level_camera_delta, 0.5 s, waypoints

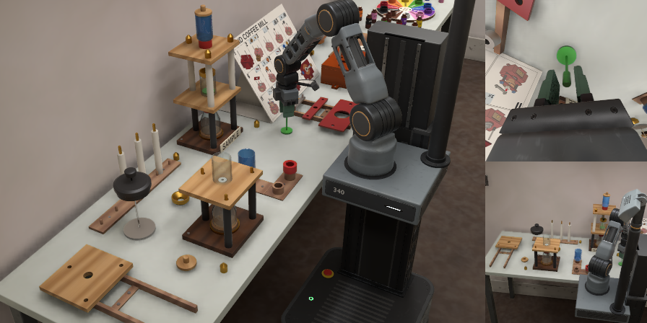R 130 1096 1901, 0 100 0, 27 0 -96, 28. Base. Camera 2006, -1 57 82, 100 3 0

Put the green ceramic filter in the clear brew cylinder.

R500500500500500500472 B500500500
